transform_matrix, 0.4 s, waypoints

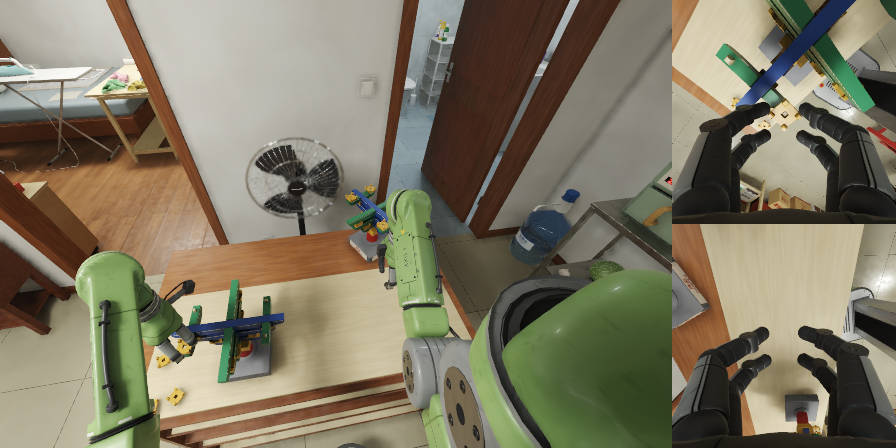R 434 -359 1050, 0 1 -100, -96 27 0, 32, tips 19 -24 147, 18 24 147, -18 24 147, -18 -24 147. L 472 179 1077, 0 -1 -100, -88 -47 0, 31, tips 19 24 147, 18 -23 147, -18 -23 147, -18 24 147. Base. Head -25 45. Camera 107 -35 1682, 64 -30 -70, -42 -91 0
right matrix: -0.275 -0.962 0.000 0.434 -0.962 0.275 0.006 -0.359 -0.006 0.002 -1.000 1.050; gripper: 0.032; thumb: 0.019 -0.024 0.147; index: 0.018 0.024 0.147; middle: -0.018 0.024 0.147; ring: -0.018 -0.024 0.147
left matrix: 0.469 -0.883 0.001 0.472 -0.883 -0.469 -0.007 0.179 0.007 0.002 -1.000 1.077; gripper: 0.031; thumb: 0.019 0.024 0.147; index: 0.018 -0.023 0.147; middle: -0.018 -0.023 0.147; ring: -0.018 0.024 0.147
base: 0.000 0.000 0.000
head: -0.437 0.779

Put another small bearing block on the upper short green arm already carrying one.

right matrix: -0.275 -0.962 0.000 0.434 -0.962 0.275 0.005 -0.359 -0.005 0.002 -1.000 1.050; index: 0.018 0.024 0.146
left matrix: 0.319 -0.948 0.003 0.505 -0.948 -0.319 0.000 0.229 0.001 -0.003 -1.000 1.078; gripper: 0.040; thumb: 0.019 0.028 0.147; index: 0.018 -0.028 0.147; middle: -0.018 -0.028 0.147; ring: -0.018 0.028 0.147
head: -0.436 0.779
